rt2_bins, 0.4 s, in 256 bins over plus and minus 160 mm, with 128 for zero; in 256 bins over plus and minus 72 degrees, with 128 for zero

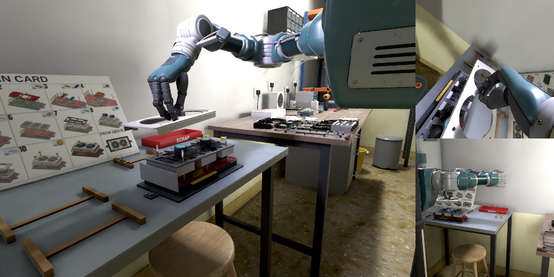R 417 -6 157, -1 0 -100, 19 98 0, 0, tips 15 38 124, 24 52 125, 7 54 125, -10 43 56, -22 42 51. Base. Camera 99 415 213, 47 -86 -22, -88 -47 -3

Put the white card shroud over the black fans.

0 106 109 106 128 128 128 255 128 128 128 128 128 128 128 128 128 128 128 128 128 128 128 128 128 128
